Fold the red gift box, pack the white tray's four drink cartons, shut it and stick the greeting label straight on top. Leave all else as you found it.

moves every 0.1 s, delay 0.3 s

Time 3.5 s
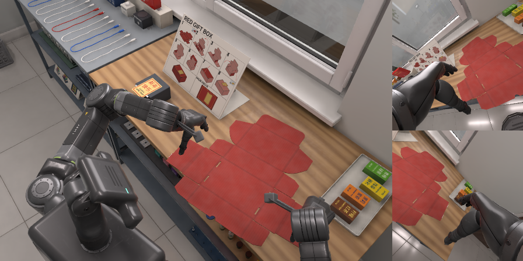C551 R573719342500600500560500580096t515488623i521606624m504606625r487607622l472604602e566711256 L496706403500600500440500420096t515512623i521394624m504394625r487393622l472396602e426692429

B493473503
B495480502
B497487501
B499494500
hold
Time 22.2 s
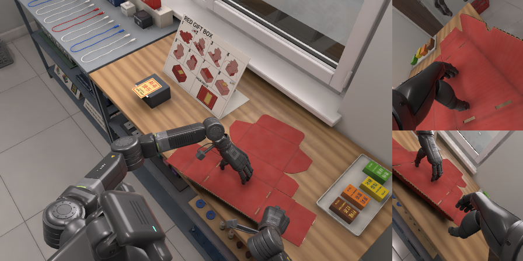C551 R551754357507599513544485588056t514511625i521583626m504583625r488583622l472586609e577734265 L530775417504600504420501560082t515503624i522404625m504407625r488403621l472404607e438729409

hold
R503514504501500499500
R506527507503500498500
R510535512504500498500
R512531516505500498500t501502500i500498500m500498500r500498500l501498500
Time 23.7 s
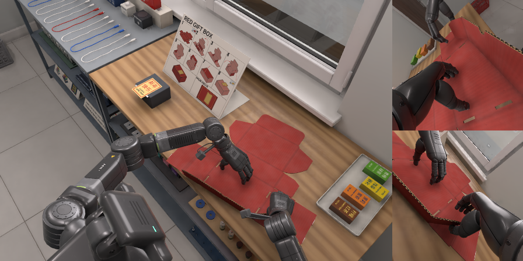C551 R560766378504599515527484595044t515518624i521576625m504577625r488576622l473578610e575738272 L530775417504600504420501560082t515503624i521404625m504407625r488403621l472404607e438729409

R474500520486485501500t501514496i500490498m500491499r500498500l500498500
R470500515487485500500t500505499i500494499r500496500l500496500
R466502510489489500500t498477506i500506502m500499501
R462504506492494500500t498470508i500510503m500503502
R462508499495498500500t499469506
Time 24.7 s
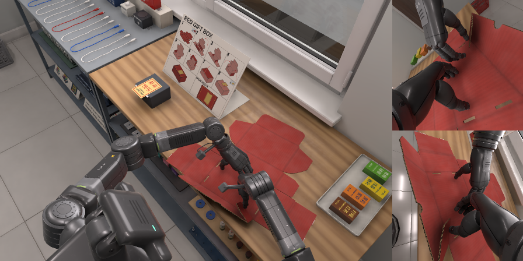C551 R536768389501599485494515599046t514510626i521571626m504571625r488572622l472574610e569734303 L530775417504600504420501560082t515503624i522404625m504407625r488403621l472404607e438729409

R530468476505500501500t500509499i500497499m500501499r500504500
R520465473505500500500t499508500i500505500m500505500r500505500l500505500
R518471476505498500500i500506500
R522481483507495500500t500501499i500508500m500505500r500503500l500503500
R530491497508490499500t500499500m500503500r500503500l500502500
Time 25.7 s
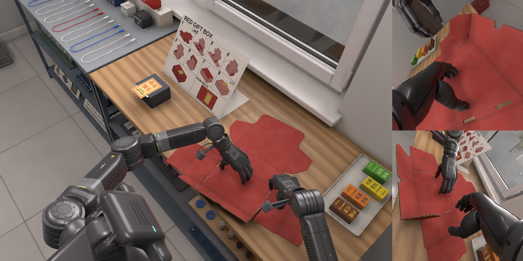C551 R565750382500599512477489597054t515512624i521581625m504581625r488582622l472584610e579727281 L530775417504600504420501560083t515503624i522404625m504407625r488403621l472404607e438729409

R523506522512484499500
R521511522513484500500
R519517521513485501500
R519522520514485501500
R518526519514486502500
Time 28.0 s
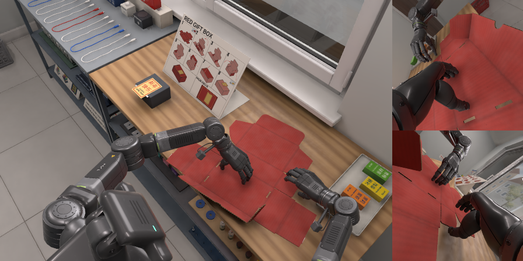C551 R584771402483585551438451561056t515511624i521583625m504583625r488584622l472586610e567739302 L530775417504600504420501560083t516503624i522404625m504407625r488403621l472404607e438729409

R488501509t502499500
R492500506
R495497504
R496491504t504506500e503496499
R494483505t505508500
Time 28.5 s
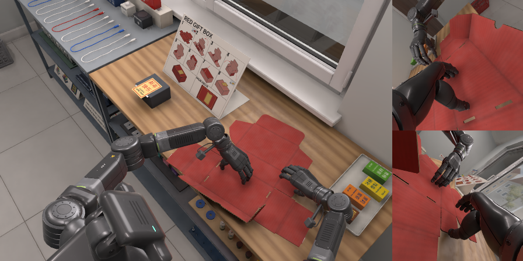C551 R580770405484585550437452561061t512506624i521583625m504583625r488584622l472586610e566740303 L530775417504600504420501560083t515503624i522404625m504408625r488403621l472404607e438729409

R492476506t505510501
R487474508t505512501
R487477509t506514501
R499486500t506516500
R513495490t507518500
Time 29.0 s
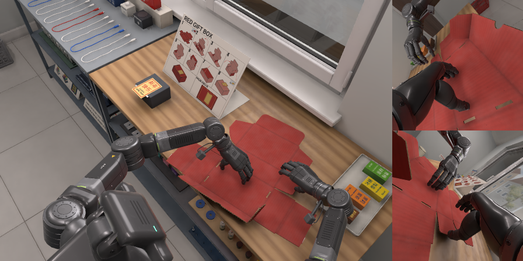C551 R578763406484585550437452561065t513502624i521583625m504583625r488584622l472586610e568738303 L530775417504600504420501560083t516504624i522405625m504408625r488403621l472404607e438729409

R515500488t507516499
R509500493t500502500
Rt497493500
hold
Rt497494500
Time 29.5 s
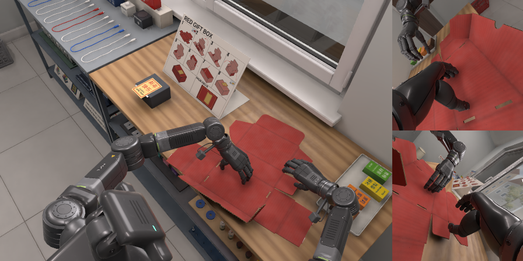C551 R581760404483585550437452561048t519520624i521583625m504583625r488584622l472586610e569736302 L530775417504600504420501560083t516503624i522404625m504407625r488403621l472404607e438729409

R502505500
R505515497
R506525495
R506529496
R500524501
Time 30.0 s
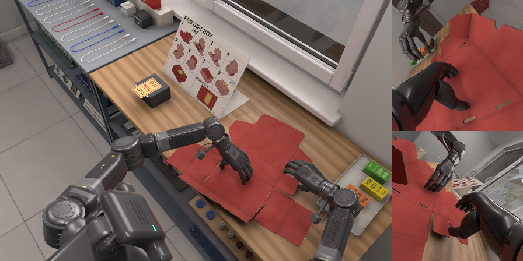C551 R582761404483585550437451561056t515511624i521583625m504583625r488584622l472586610e569736302 L530775417504600504420501560083t516503624i522404625m504407625r488403621l472404607e438729409

R491513507
R487499510t500501500i500499500m500499500r500499500l500499500
R488486509
R492481506500499500500t501502500m501500500r500495500l500496500e505493499
R495483503t501509500i500496500m500499500r500494500l500494500
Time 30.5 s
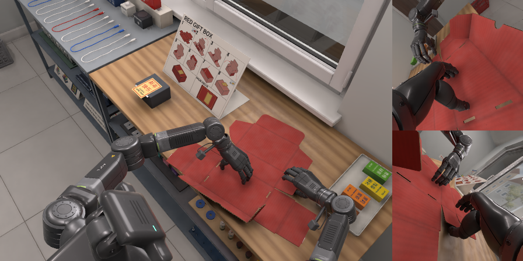C551 R582771404483585550438451561056t514511624i521583625m504583625r488584622l472586610e566739303 L530775417504600504420501560083t516503624i522404625m504407625r488403621l472404607e438729409

R496488503500499500500t501518498i500492499m500496499
R495489503500498500500t502528494i500486498m500493498
R493489504t502524494m500494499
R491490505500498500500i500493499m500496500
R488491508499497499500t500507499i500494500m500494500r500499500l500499500
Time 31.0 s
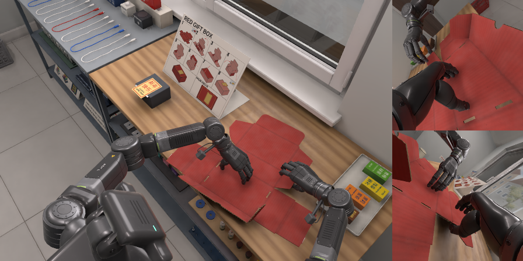C551 R578764406482585550436451560034t516527623i521573624m504578624r488577622l472579610e568737303 L530775417504600504420501560083t516504624i522404625m504408625r488403621l472404607e438729409

R483491512497496497500t498479505i500505502m500498501r500496500l500496500
R477493517494495496500t498474506
R472497522493494496500t498474504m500501501
R470506524493495497500t499486501
R471516523495498496500
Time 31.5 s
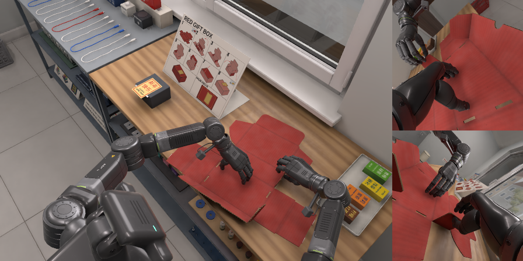C551 R573760409482586547433454558026t515529623i521568625m504572624r488575622l472576610e567736306 L530775417504600504420501560083t516504624i522404625m504408625r488403621l472404607e438729409

R475523519497500497500t501501500
R480527514499500499500t501505500
R490513507499500499500t502507500
R504486497497500497500t502508500
R516461489495500493500t502508500e517475493
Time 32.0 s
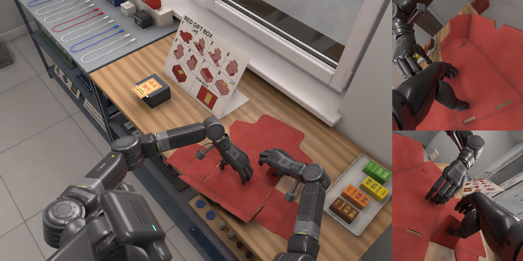C551 R559767419485591539427463558047t513510625i521572625m504573625r488573622l472575610e560734318 L530775417504600504420501560083t516503624i522404625m504407625r488403621l472404607e438729409

R521451485493500491500t501507500
R516460487493500492500t500504499
R509477493
hold
hold
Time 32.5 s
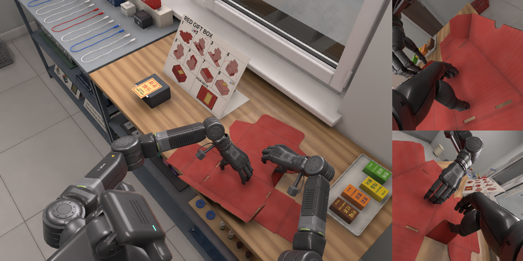C551 R564755416493594532425474560037t516520625i521572625m504573625r488573622l472575610e564727316 L530775417504600504420501560083t516503624i522404625m504407625r488403621l472404607e438729409

hold
hold
hold
hold
L496493501500499501500
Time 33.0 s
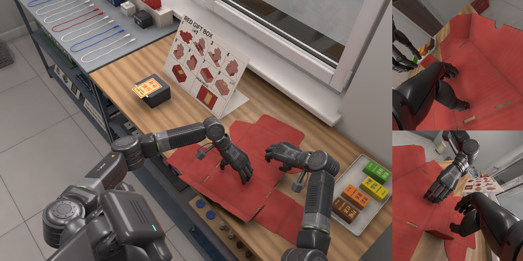C551 R566752414495595530424477561036t515521624i521572625m504573625r488573622l472575610e566723316 L530775417504600504420501560083t516503624i522404625m504407625r488403621l472404607e438729409

R499500500t500497500i500503500m500503500r500503500l500503500 L494473503500497501500i499502500m500499500r500503500l500501500e494485508
R496497498497499499500 L494454504500495501500t500497500i499503500e491476511
R491494494495498498500t500497500i500503500l500503500 L491445505500493500500t500497500i500504500m500502500l500502501
R488494492493497498500t500496500i500504500m500503500r500503500l500504500 L483451505499488499500t500496500r500502500
R488496492493497498500i500503500 L475459507497484498500t500490501i500506501m500504501r500504500l499500500
R488497493493497498500t500495500i500505500m500505500r500505500l501504499 L468471506496481497500t500498500i500502500m500501500r500503500
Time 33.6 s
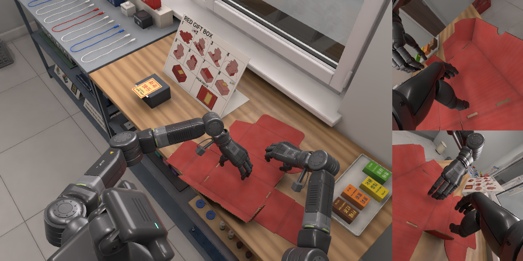C551 R565752415496596528424479561041t515519624i521575625m504575625r488576622l472577610e566723316 L529764419503600504417500556079t515500624i521407625m504406625r488406621l473408608e435722413

R486499493493498498500t500498500i500502500m500502500r500502500l501502499 L465478504495480497500t500493500i500505500m500502500r500503500l500502501
R485499492494498498500t500495500i500505500m500505500r500505500l500505500 L464485501495480497500t500501500i500500499m500502500
R484500492494499498500t500498500i500502500m500502500r500502500l500502500 L466488498496480497500t500497500i500502500m500502500r500503500
R484502491494499498500t500494500i500506500m500506500r500506500l500505500 L469493495497480498500t500502500i500499500m500503500r500502500
R482505491494500498500t500498500i500502500m500502500r500502500l500501500 L472497492498480498500t500500499i500501501r500502500l500502500
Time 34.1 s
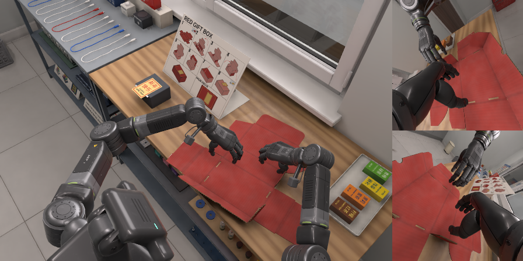C551 R561751411498598518421487559051t515514624i521580625m504580625r488580622l473582609e566721317 L518749421506600501406505535068t515494625i521412625m504409625r488410621l472408608e420719416

R480508490495500498500t500493500i500506500m500506500r500506500l500506499 L474500490499480499500t500499500i500502500m500501500e465496497
R479512490495500498500t500498500i500501500m500502500r500502500l500501500 L475501489500480499500t500493500i500506500m500501500r500502500l500502500e467495496
R480514491496500499500t500493500i500506500m500507500r500507500l501502500 L476502489500480499500t500498500i500499500
R482516492497500499500t500498500i500502500m500502500r500502500 L476504488500480499500t500493500i500502500m500503500r500502500l500501500
R485519494t500493500i500507500m500506500r500506500l500506498 L476506488500480499500t500502500i500499500
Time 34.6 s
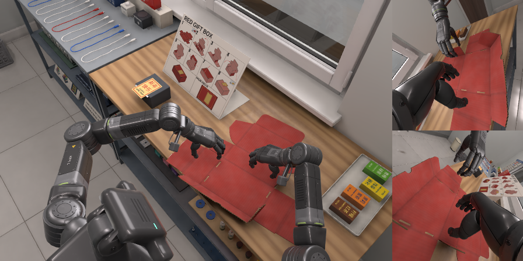C551 R552752407501600509420496559062t515509624i521585625m504585625r488586622l472588609e566722316 L503746419510600500400510502065t515493624i521414626m504412625r488413621l473412609e400719416

R488522495t500498500i500502500m500502500r500502500l499503499e499510495 L476507487500480499500t500502500i500501500r500502500l500501500
R491528497t500495500i500505500m500505500r500505500l499506498 L477509486500479499500m500502500
R494533497 L477512485500479499500t500501500m500500499l500501500
R497533498t500497500m500503500 L478515485500480499500t500495500i500502500m500501500
R499528499 L479517485500480500500t500499500i500501500m500501500
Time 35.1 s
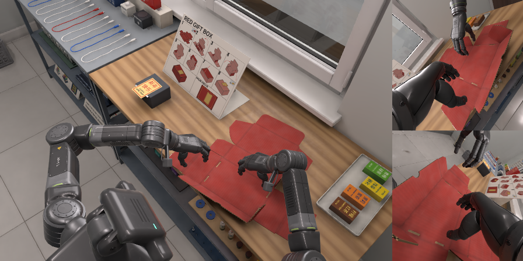C551 R544762404503600504420500559076t515501624i521592626m504592625r487593622l472594608e566727314 L491749413511599504407512466059t515490625i521416626m504415626r488415621l473413609e385718412

R500523499 L479519483501480500500t500496500i500502500m500502500
R500518499 L481520483501481500500t500502500i500500499m500501500
R501513498 L487514488501487500500i500500499
R501513498 Li500499500
Ri500502500
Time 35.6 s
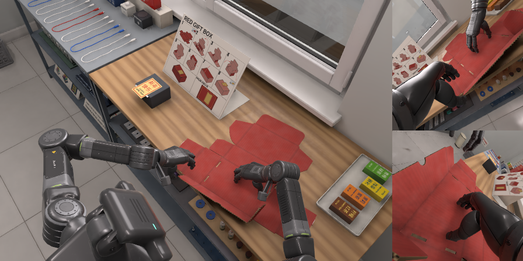C551 R543775404503600505420499559082t515498624i521595626m504596625r487596622l472595607e564733313 L482756407511599508421513440056t515487625i521417626m504417625r488416621l473414609e381722410

hold
Rt501501501
hold
Ri500503499
Rt502501500 L502500501
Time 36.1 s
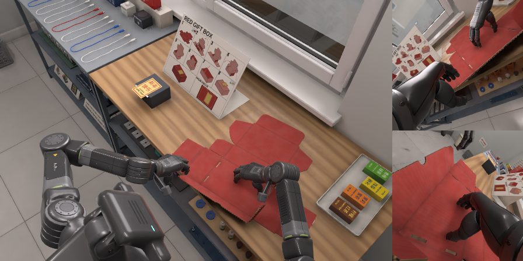C551 R543775404502600506420499559083t514497624i521594626m504596625r487596622l472596607e564733313 L478759404510599510429514432057t515489625i521417625m504417625r488416621l473414609e381725409

hold
Ri500504499 L502500501
Rt502502500
Ri499504500
R502513497
